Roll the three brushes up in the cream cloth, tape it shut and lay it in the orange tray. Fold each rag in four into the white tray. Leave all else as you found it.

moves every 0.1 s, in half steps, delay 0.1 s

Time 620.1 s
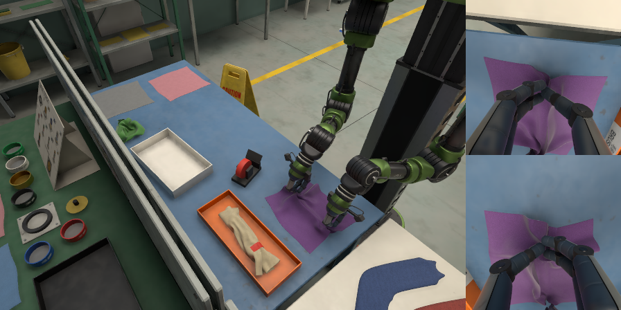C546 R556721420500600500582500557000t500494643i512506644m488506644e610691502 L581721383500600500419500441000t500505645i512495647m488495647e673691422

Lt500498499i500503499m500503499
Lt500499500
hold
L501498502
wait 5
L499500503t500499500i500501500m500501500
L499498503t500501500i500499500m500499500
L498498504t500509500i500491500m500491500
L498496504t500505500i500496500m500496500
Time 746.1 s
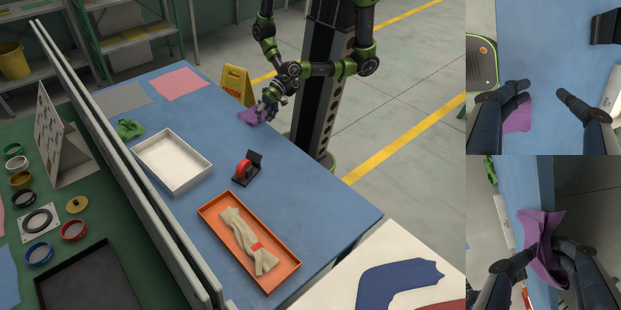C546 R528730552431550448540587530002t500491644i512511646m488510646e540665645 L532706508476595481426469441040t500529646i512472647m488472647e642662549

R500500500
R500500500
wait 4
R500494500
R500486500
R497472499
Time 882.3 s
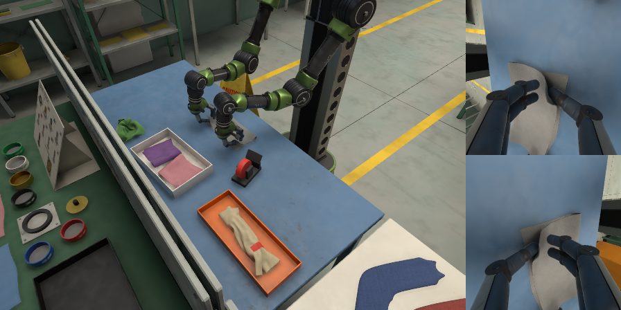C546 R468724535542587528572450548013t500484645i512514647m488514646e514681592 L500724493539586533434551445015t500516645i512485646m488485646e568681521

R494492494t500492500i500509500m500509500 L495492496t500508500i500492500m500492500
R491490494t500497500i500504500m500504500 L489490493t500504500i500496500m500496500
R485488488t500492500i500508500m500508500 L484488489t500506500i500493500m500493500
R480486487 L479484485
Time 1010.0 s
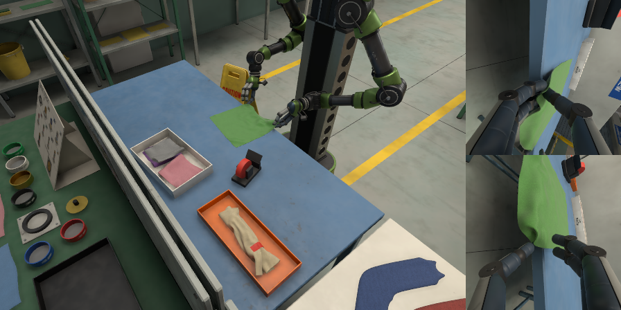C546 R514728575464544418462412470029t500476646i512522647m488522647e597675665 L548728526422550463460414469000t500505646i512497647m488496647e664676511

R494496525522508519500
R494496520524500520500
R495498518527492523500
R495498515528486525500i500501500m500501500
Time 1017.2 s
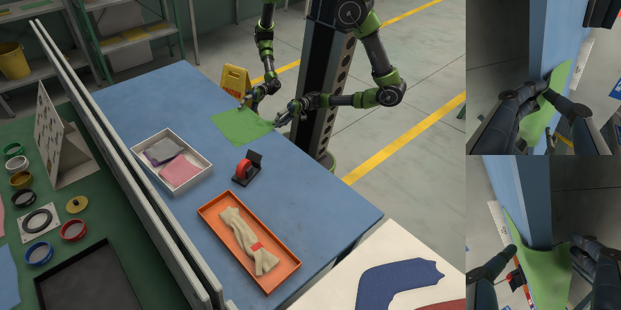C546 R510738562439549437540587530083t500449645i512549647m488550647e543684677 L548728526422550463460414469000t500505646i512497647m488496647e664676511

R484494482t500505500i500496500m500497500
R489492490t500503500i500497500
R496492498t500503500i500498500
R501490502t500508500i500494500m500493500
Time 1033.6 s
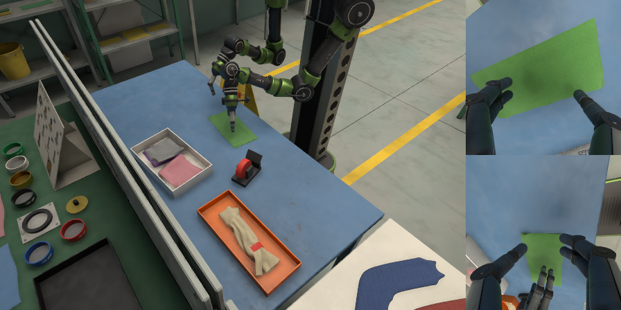C546 R481705564489596476583522551051t500465646i512534647m488534647e557696639 L495718521500600503507503400098t500558646i512443647m488443647e576688541

R543512530484504524500 L501528516496482500500t500504500i500496500m500496500
R533510522488502519500 L500522512497486499500
R523506514491502513500 L501516509
L502508503500494500500
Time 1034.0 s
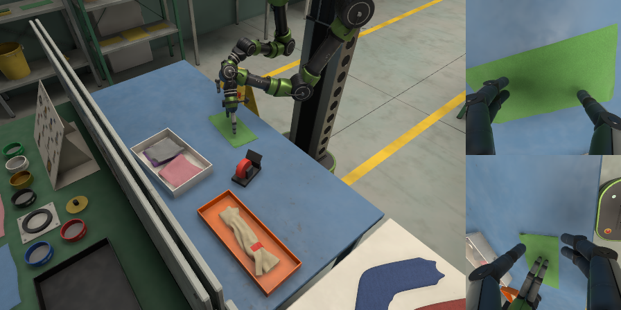C546 R487707569475591468580539547055t500464646i512535647m488535647e571690655 L495723524500600500518500402109t500564646i512438647m488438647e576688542

R507500503
hold
hold
hold
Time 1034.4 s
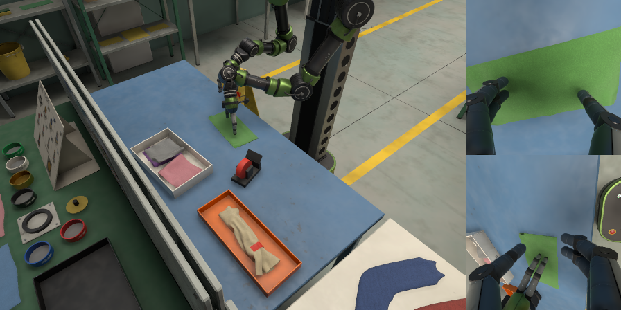C546 R488708570472590466579542545055t500464646i512535647m488535647e573689659 L495725524500600500520500402109t500564646i512438647m488438647e576688542

L503500501
L501506502
L500514500
L502518499
L502520499
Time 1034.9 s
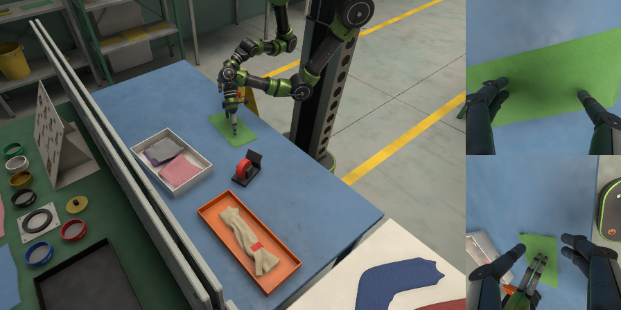C546 R488708570472590466579542545055t500464646i512535647m488535647e573689659 L495726524500600500521500402109t500564646i512438647m488438647e576688542

L503516501
L503510501
L503508501
L503506501500502500500
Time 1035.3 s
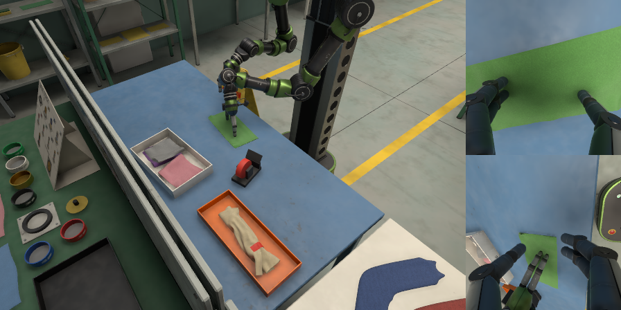C546 R488708570472590466579542545055t500464646i512535647m488535647e573689659 L495728524500600500521500402110t500564646i512437647m488437647e576688542

L503504501499506498500
L503504501499512498500
L503504501499518498500i500500499m500500499
L504504500498522501500
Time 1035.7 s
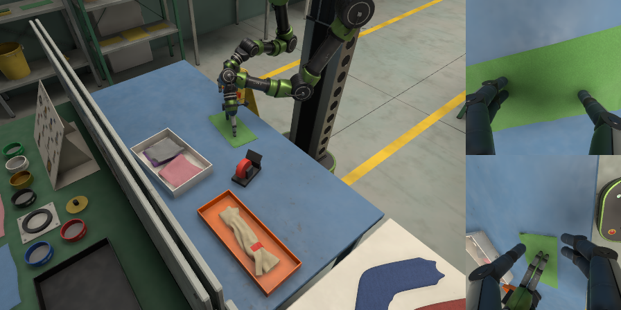C546 R488708570472590466579542545055t500464646i512535647m488535647e573689659 L495728524500600501518501402111t500564645i512437647m488437647e576688542

L504504500498526501500
L504504500500528500500
L503502501500530500500i500501501m500500501
L503504501500532500500
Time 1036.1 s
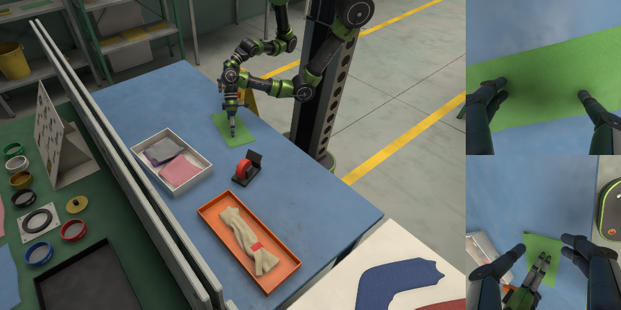C546 R488708570472590466579542545055t500464646i512535647m488535647e573689659 L495728524500600500504500400111t500564645i512436646m488437646e579689542

L503504501500534500500t500499500
L506504501500534500500m500501501
L506504501500536500500
L508504502500536500500m500502500
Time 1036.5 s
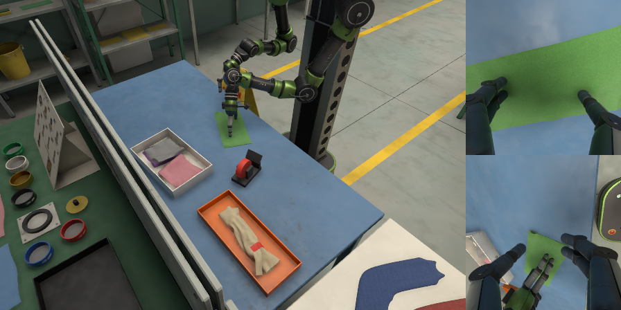C546 R488708570472590466579542545055t500464646i512535647m488535647e573689659 L495728524500600500486500401111t500564645i512436646m488436646e582690542

L509504504500538500500i500502500
L512504504498538501500m500502500
L514504508498540501500i500502501
L517504508500540500500
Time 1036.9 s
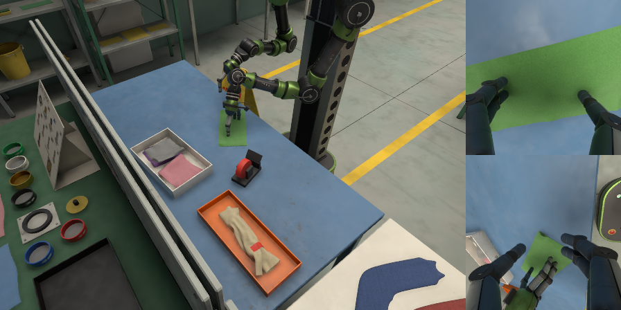C546 R488708570472590466579542545055t500464646i512535647m488535647e573689659 L496728525500600500465500406110t500564645i512437646m488437646e586692542

L520506509500540500500
L521504508500540500500t500499501m500501501
L523504509498540501500
L524504511498540501500
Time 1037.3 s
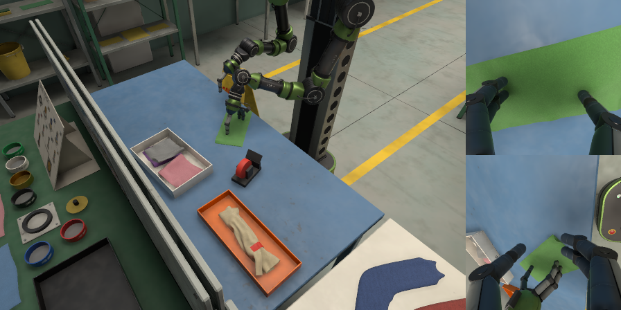C546 R488708570472590466579542545055t500464646i512535647m488535647e573689659 L498728526500600501447501415110t500564645i512437647m488437646e591693542

L524506511500538500500
L525506513500538500500
L524506511500538500500i500501500
L524504511498536501500
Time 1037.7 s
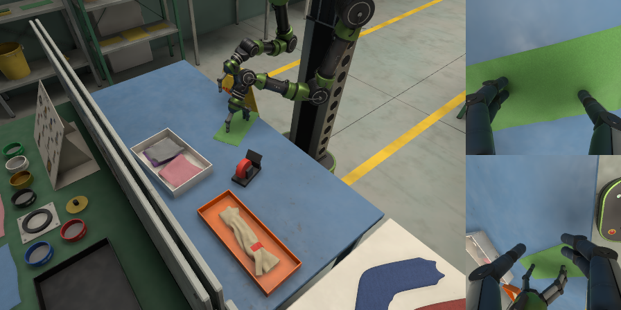C546 R488708570472590466579542545055t500464646i512535647m488535647e573689659 L501728527500600500429500429110t500565646i512437647m488438647e597695542

L524504511500534500500
L524506511500534500500t500498500
L521506510500532500500m500500499
L520504509500530500500
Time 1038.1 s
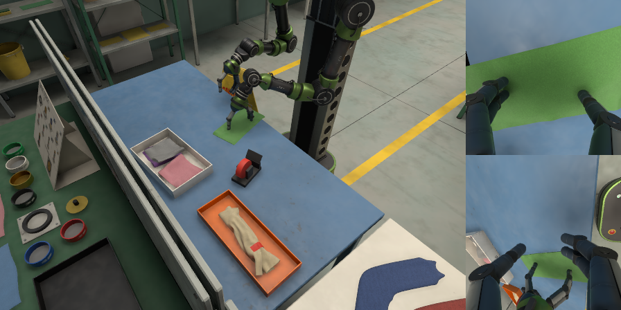C546 R488708570472590466579542545055t500464646i512535647m488535647e573689659 L505728530500600500415501447110t500564646i512438647m488438647e602696542

L516504506500528500500m500499500
L513504506501526502500i500499500m500499500
L510504505501524502500
L509506504500520500500
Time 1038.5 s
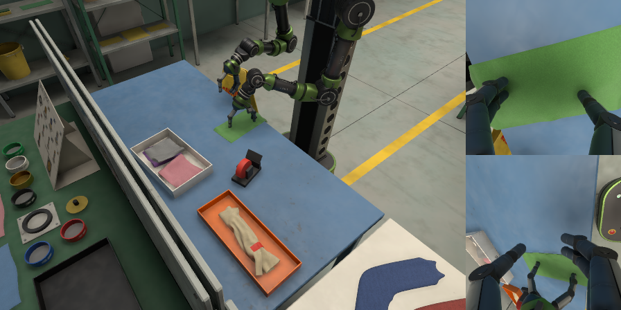C546 R488708570472590466579542545055t500464646i512535647m488535647e573689659 L507728531500600500408500462110t500564645i512437647m488437646e606696542

hold
Li500501500
hold
L503504501500502500500
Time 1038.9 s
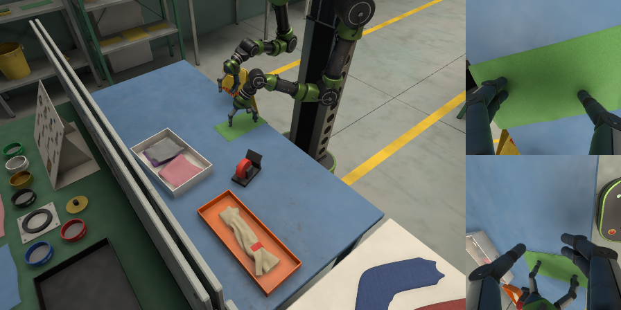C546 R488708570472590466579542545055t500464646i512535647m488535647e573689659 L508728531500600500405500470110t500564645i512436646m488437646e607696542

hold
Lt500499500
R502500499498500501500 L504502500i500502500m500502500
R506500498 L506498501499500503500i500503501m500502501
R513502499498500504500t500499500i500501500m500501500 L509488499497498507500t500495501i500504501m500504501
R519504497497500507500 L513474501498496511500t500488502i500509502m500509502
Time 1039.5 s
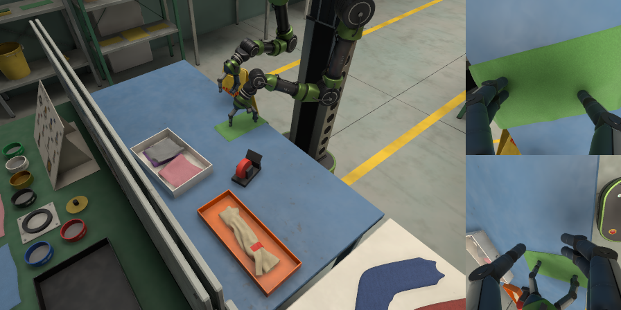C546 R489708570472590466579542545055t500464646i512535647m488535647e574688659 L508728531500600500405500470109t500564645i512437646m488437646e608696542

R530504495495498510500 L520464502496492517500t500481502i500514502m500514502
R537506495491498513500 L527458505495490522500t500481501i500515501m500515501
R544506496490496514500t500499500i500501500m500501500 L536460508494490525500t500502499i500501499m500501499
R549508495490494514500 L542464511495488529500t500505499i500498499m500498499
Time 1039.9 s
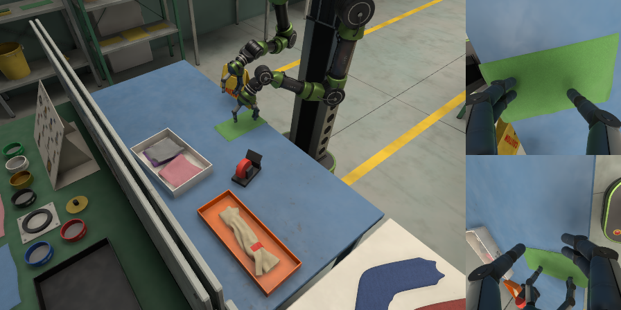C546 R493709569467587462576548544056t500463646i512536647m488536647e574686666 L511722532490599497407489466076t500545647i512452648m488452648e613696542

R552510496490492514500m500501500 L548472512494488532500t500508498i500497498m500497498
R553512495488490515500 L552478515494488535500
R555512494488490515500t500499500i500501500m500501500 L554482518495490536500t500498499i500503499m500503499
R555512494488488515500 L557484519494490539500t500495500i500503500m500503500
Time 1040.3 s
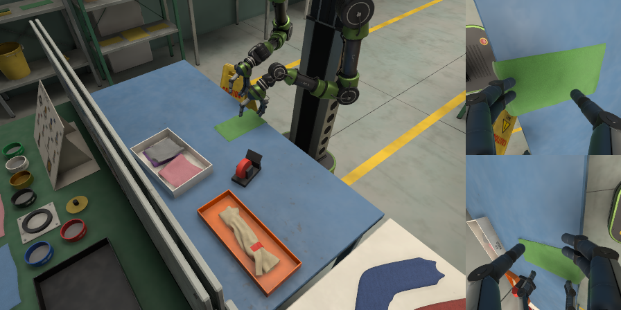C546 R502710568462581455569557544057t500462646i512537647m488537647e571680678 L519717534472596492413471460086t500552646i512449646m488449647e630695542

R555514494486490516500m500501500 L557488519494490539500t500497500i500504500m500503500
R554514492486490516500i500501500 L557492519493492538500t500496500i500504500m500504500
R553518490486490516500 L552498519492492536500t500492500i500508500m500508500
R550520490485492517500 L551506520490494537500t500499500i500501500m500501500
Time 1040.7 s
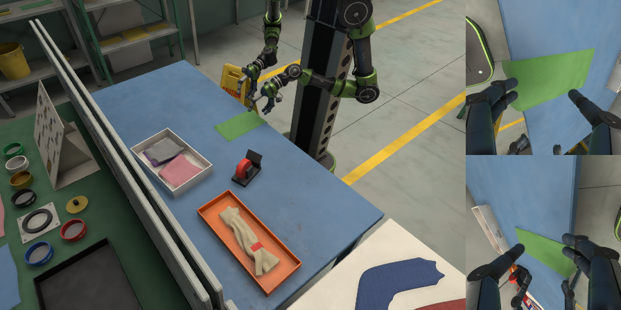C546 R511713567458574447561566543059t500462646i512537647m488537647e557676689 L528715537452586486424451457078t500548645i512453646m488453646e649690536

R549524488485492517500 L548516519487496536500t500494500i500505500m500505500
R549528488483494518500 L545522519486498537500t500499500i500502500m500502500
R548532486483494518500 L540530518485498536500t500494500i500504500m500504500
R545536486485496517500 L534534516485498536500t500498500m500503500
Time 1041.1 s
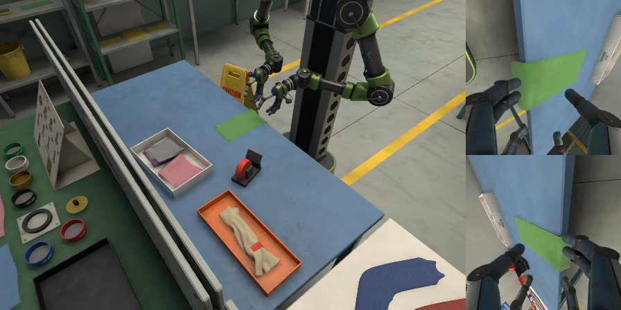C546 R520717565453564439552576539059t500461646i512538647m488537647e536676689 L536718540435573479437433460068t500543646i512458646m488457646e659683521

R540540484486496516500 L530540514484498534500t500496500i500503500m500503500
R534546483487498513500 L525544513484498531500t500491499i500508500m500508500
R528548485489498512500 L518548510486500526500t500498500i500502500m500502500
R520548487490498511500 L513548509490500521500t500501500i500501500m500501500
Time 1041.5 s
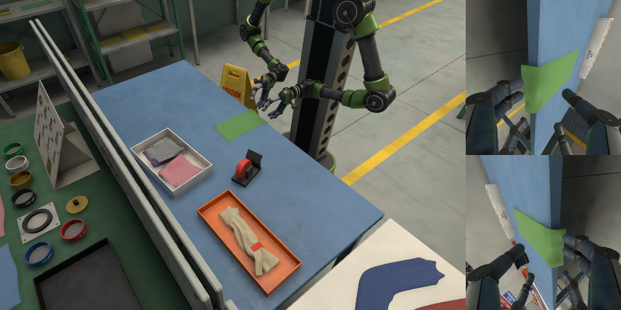C546 R526724562449554432544583533059t500461646i512538647m488537647e523679678 L540724543423557472452419466057t500536645i512463646m488462647e652681508

R512542490494500509500 L508542505492500514500
R507532493496500505500 L506532501494500509500
R504520495 L503520501
hold
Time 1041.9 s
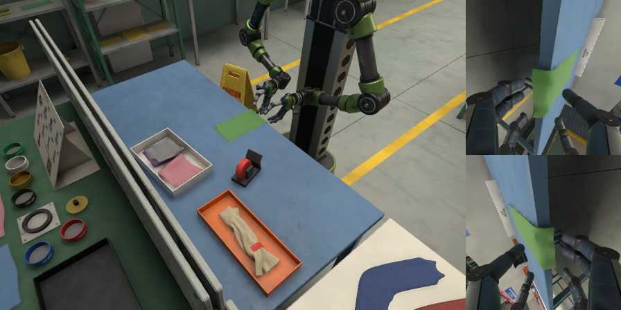C546 R528731561447548430540587530059t500461646i512538647m488537647e523683671 L542731543418549469460413471060t500539645i512462646m488462646e646683507

hold
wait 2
R500502500 L499502498
R496506498 L496506498
R492510495 L491510494500498500500
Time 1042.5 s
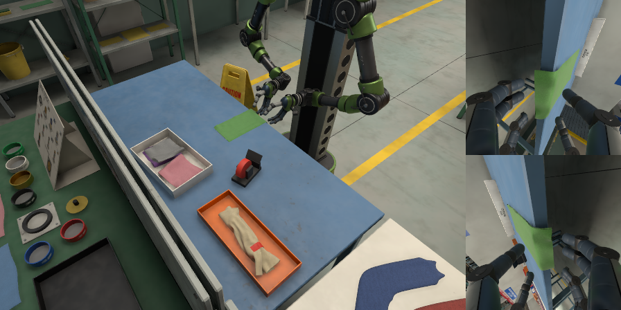C546 R528731560447549430540587530059t500461646i512538647m488537647e523684671 L542732543418548469460413471060t500539645i512462646m488462646e646684507

R487516491 L487514491501498502500
R485518488 L483514487
R480516484 L479514485
R478512481 L475510483
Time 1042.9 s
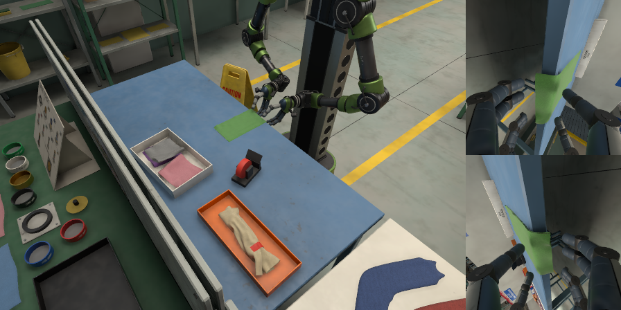C546 R526734559447549430540587530059t500461646i512538647m488537647e527684672 L540734542418548469460413470060t500539645i512462646m488462646e647684510

R476506480 L473506479
R474502481 L473504479
R474502481t500501500i500499500m500499500 L473500479t500499500i500501500m500501500
R479500485 L479498485t500495500i500504500m500504500
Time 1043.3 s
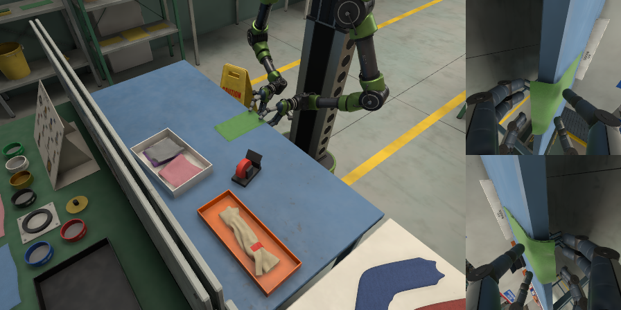C546 R522735556447549430540587530059t500461646i512538647m488537647e534685673 L535735538418548469460413470060t500539645i512462646m488462646e651685517

R486496490t500504500i500496500m500496500 L486496490t500497500i500503500m500503500
R498494501t500505499 L497494499t500496500i500503500m500503500
R509492506t500503500 L509492506t500491498i500507499m500507499
R515494512t500503500i500497500m500498500 L516492511t500499500i500501500m500501500
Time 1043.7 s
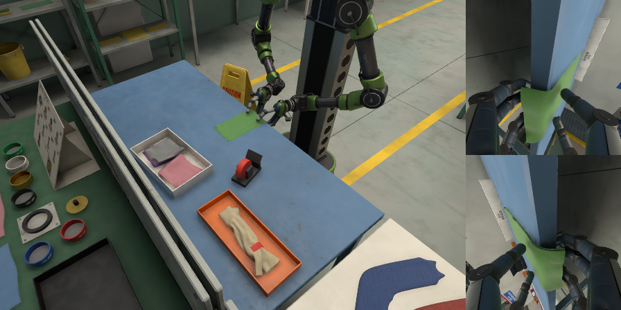C546 R520735554447549430540587530053t500464646i512535647m488535647e538686673 L532735536418548469460413470054t500536645i512465646m488465647e652686521

R516494511t500508499i500493499m500494499 L516494511t500494499i500505499m500505499
R514494510t500505500i500495500m500495500 L514494510t500498501i500502501m500502501
R513492509t500505500i500495500m500495500 L510494508i500502500m500502500
R510492508t500503500i500495500m500496500 L509494506t500493499i500506500m500506500
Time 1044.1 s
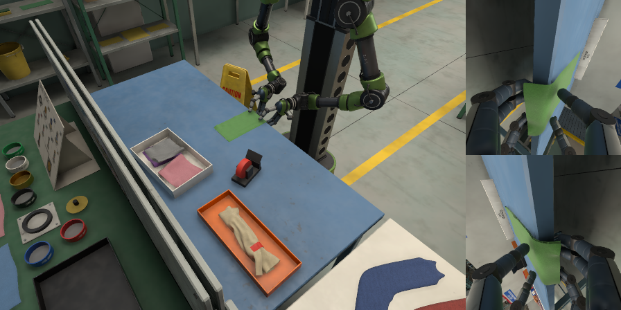C546 R522734555448549430540587530042t500471645i512530646m488530646e534685674 L535734538418548469460413470044t500530645i512470646m488469646e652685518

R509494506t500505500i500495500m500495500 L508494505t500496500i500505500m500505500
R505494504i500495500m500495500 L508494505t500496500
R504496502t500504500i500495500m500495500 L505494504t500497501i500504500m500504500
R504494502t500504500i500495500m500496500 L505496504t500496500i500504500m500504500
